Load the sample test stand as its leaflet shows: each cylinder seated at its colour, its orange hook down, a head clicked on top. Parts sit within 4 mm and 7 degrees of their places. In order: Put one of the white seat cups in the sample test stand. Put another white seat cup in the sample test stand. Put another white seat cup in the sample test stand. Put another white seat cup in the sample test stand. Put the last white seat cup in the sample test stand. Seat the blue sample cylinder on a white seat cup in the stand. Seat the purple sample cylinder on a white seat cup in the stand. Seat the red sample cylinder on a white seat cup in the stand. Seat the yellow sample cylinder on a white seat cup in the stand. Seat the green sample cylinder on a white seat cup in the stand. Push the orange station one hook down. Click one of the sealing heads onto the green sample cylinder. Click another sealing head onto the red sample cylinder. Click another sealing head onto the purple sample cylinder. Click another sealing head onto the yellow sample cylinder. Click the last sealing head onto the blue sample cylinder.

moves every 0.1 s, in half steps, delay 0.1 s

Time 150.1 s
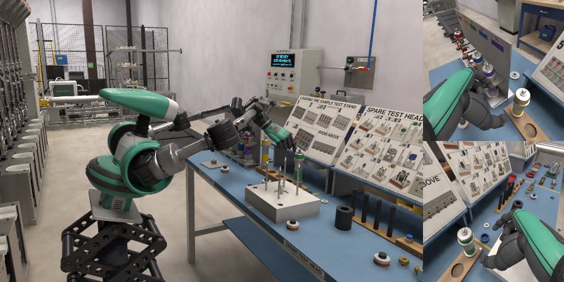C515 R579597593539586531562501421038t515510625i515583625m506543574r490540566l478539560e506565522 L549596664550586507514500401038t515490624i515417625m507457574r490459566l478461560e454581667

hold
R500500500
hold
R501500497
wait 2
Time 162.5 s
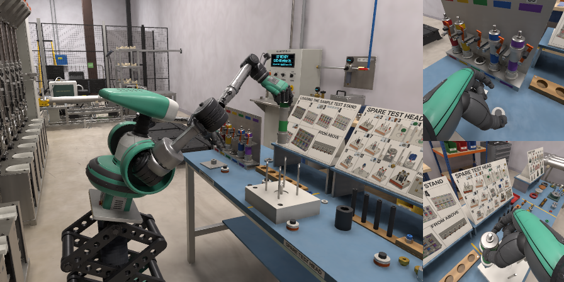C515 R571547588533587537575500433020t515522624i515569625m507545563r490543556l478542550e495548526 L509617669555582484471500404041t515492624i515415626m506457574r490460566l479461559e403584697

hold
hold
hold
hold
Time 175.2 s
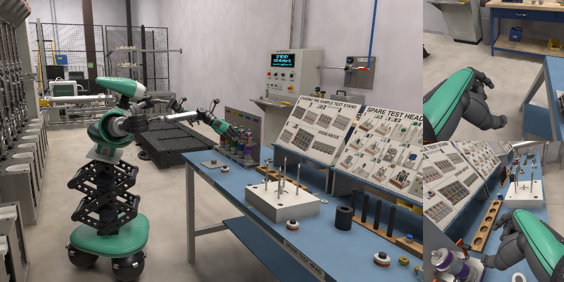C515 R528603666570564532541500409037t515511625i515582626m507543574r490540566l479539559e404581646 L465617823549582469446500416041t515492624i515415626m506457574r490460566l479461559e370584879

hold
hold
R519508498
R539516493
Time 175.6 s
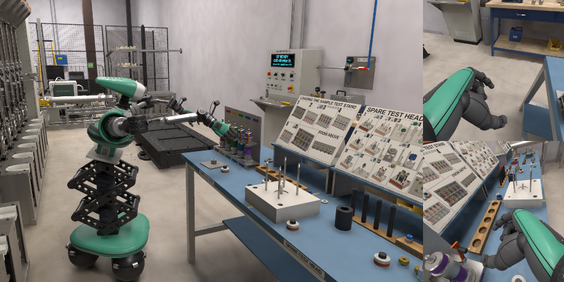C515 R530604665570564531541500409037t515511625i515582626m507543574r490540566l479539559e404581647 L465617823549582469446500416041t515492624i515415626m506457574r490460566l479461559e370584879

R563526489
R572528489
R565522499
R547508511499502498500
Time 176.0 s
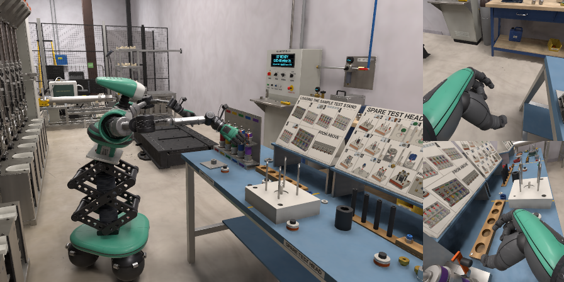C515 R542609664569565532541501409037t515511625i515582626m507543574r490540566l479539559e414583656 L466617823548582469446500416041t515492624i515415626m506457574r490460566l479461559e371584879

R518492529
R493482543
R478484552
R474496558
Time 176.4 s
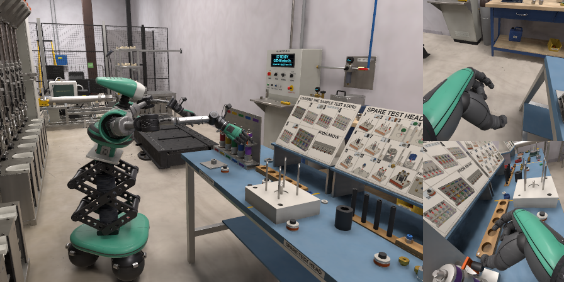C515 R542607671570564531540500408036t515511625i515582626m507543574r490540566l479539559e416582659 L465617823549582469446500416041t515492624i515415626m506457574r490460566l479461559e370584879

R474516558
R478532552
R483544539e498506496
R488540527e500502500
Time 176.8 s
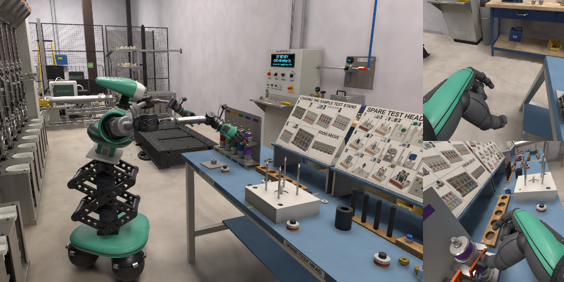C515 R538612682571564531540500408036t515511625i515582626m507543574r490540566l479539559e415582658 L465617823548582469446500416041t515492624i515415626m506457574r490460566l479461559e370584879

R493502519
R492460517
R486450526
R479466540
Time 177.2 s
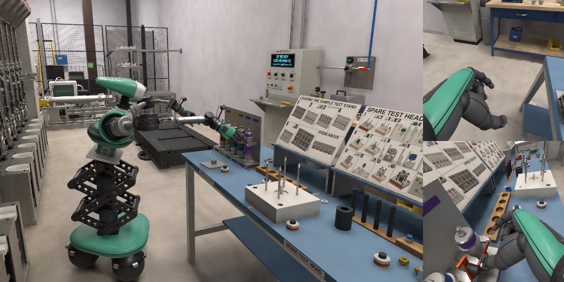C515 R535608687570564531540500408036t515511625i515582626m507543574r490540566l479539559e415580658 L465617823549582469446500416041t515492624i515415626m506457574r490460566l479461559e370584879

R476486553
R477498559
R477516559
R478530552
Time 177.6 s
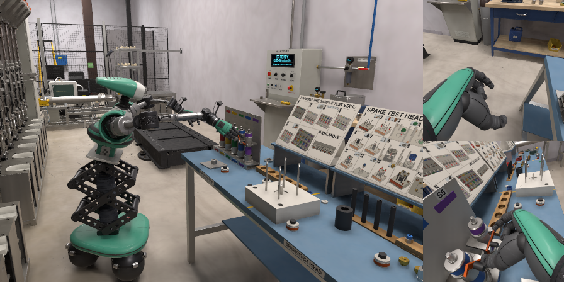C515 R531608697570564531540500408036t515511625i515582626m507543574r490540566l479539559e416579659 L465617823548582469446500416041t515492624i515415626m506457574r490460566l479461559e371584879

R483544539
R488540526
R492504517
R491462515
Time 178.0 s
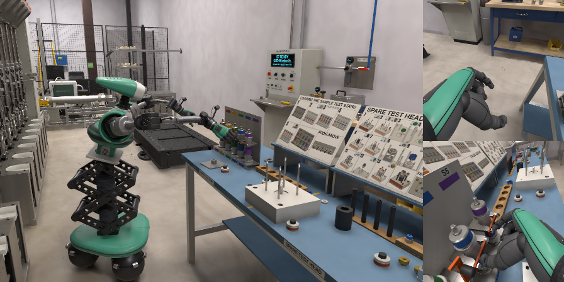C515 R528613703570564531540500408037t515511625i515582626m507543574r490540566l479539559e417580660 L466617823548582469446500416041t515492624i515415626m506457574r490460566l479461559e371584879

R487450528e501474511
R480464542
R477486555
R476500557
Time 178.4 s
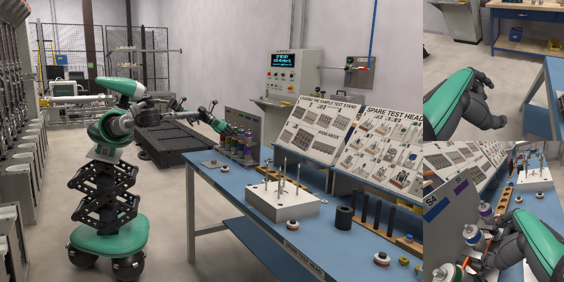C515 R525607710570564531540500408036t515511625i515582626m507543574r490540566l479539559e417576663 L465617823549582469446500416041t515492624i515415626m506457574r490460566l479461559e370584879

R476516557
R478530552
R483542539
R488540526
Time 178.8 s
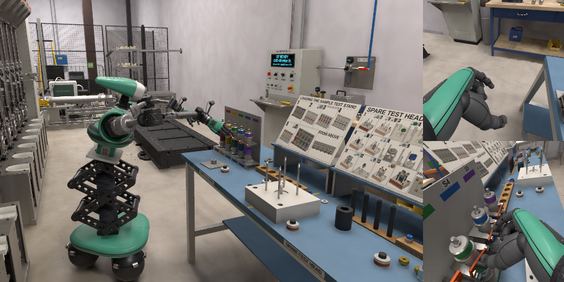C515 R521612721570564531540500408036t515511625i515582626m507543574r490540566l479539559e420577667 L465617823549582469446500416041t515492624i515415626m506457574r490460566l479461559e370584879

R490504518
R490462518
R488450527
R481464540e502474523
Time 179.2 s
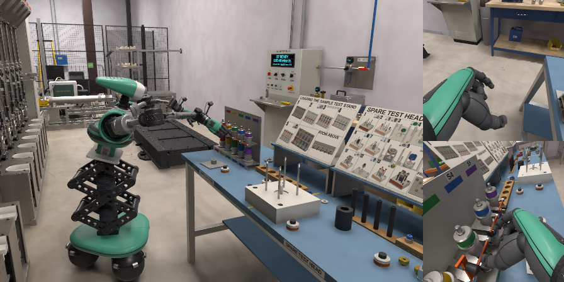C515 R518608726570564531540500408036t515511625i515582626m507543574r490540566l479539559e421576669 L465617823549582469446500416041t515492624i515415626m506457574r490460566l479461559e370584879

R477486555e509484529
R474498558e512492532
R476518557e515500533
R478530552
